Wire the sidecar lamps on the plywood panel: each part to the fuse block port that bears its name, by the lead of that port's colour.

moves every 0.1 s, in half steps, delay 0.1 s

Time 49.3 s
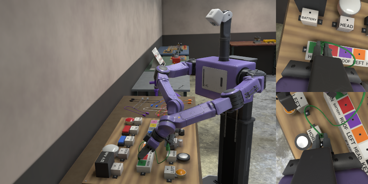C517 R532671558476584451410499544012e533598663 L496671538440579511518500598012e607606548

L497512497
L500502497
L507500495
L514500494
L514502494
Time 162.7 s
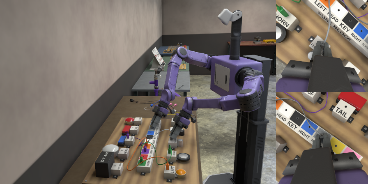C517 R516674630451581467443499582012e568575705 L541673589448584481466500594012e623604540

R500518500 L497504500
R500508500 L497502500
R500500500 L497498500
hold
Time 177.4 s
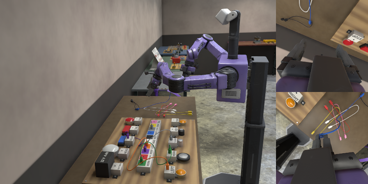C517 R581634709475597493431487571012e632563786 L511642711449583524483517403094e551601615

R520622493500516465500e434540478 L476526580474536525500
R501598501501514472500 L476530583481524518500
R496554504501508484500 L483522566489510512500
R499524501501504493500 L492514544495502506500
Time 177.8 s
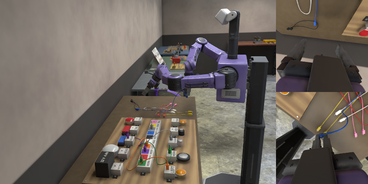C517 R583653709493600494436500577012e622569783 L507647725444580522465501406094e552603631

L495504520
R501498499
hold
hold
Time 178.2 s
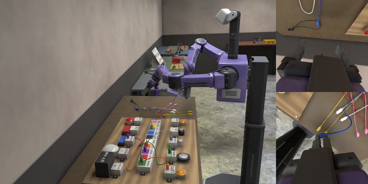C517 R583653709494600495437500577012e622570782 L507647728443579521465500406094e553603634

hold
L495510506501500501460
L487526515502500504460e505518515
L469554528506498517460e510534528
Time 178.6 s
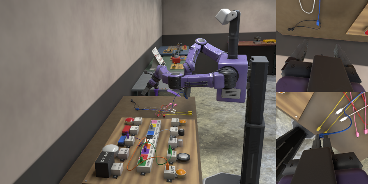C517 R583653709494600495436500577012e622570782 L506649729442579522465500406054e553604635

L454574539510498528478e516546536
L446588548513496539500e524552551
L443592551515496543500e534556561
L448596548513498536500e543558569
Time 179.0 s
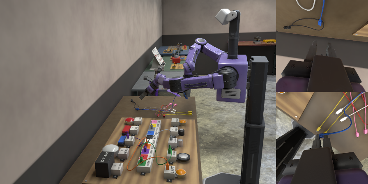C517 R583653709494600495436500577012e622570782 L497664737427564524468500405032e557612644

L457598542510500525500e553556575
L473590527e550548567
L487578515e546540547
L496554504
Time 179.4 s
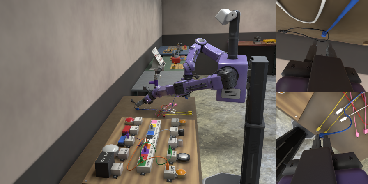C517 R583653709494600495436500577012e622570782 L491680742421555527468500405032e566621656

L500532500
L501514499
hold
hold
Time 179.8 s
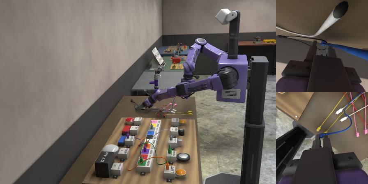C517 R583653709494600495436500577012e622570782 L491684742421555527468501405032e569623658

hold
L500500500500500500468
hold
hold
hold
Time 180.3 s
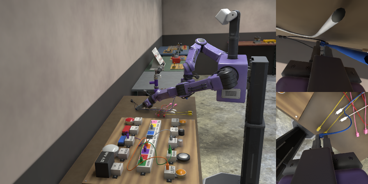C517 R583653709494600495436500577012e622570782 L491684743421555527468501405014e569624658

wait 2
L500488500500502500500
R498498496 L499472501501506501500
R497496492 L497436500504512504500
R495494487 L497404500509516505500e446456437
